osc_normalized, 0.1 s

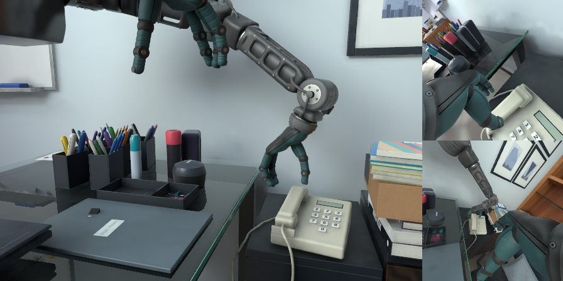R 463 15 1068, -4 14 -99, 53 84 10, 96, tips 15 -12 123, 21 106 124, 4 106 125, -13 107 122. L 544 382 796, 20 -3 -98, 97 -11 20, 62, tips 15 -9 124, 21 -85 125, 4 -85 125, -12 -86 121. Base. Camera 728 -387 1042, -46 87 -19, 89 46 0

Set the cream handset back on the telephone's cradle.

[0.000, 0.000, 0.000, 0.000, 0.000, 0.000, -1.00, 0.000, 0.000, 0.000, 0.000, 0.000, 0.000, 0.000, 0.000, 0.000, 0.000, 0.000, 0.000, -0.057, -0.012, 0.107, 0.000, 0.000, 0.000, -0.44, 0.000, 0.000, 0.000, 0.000, -0.010, 0.000, 0.000, 0.000, 0.000, 0.001, -0.007, 0.000, 0.000, 0.000, 0.000]
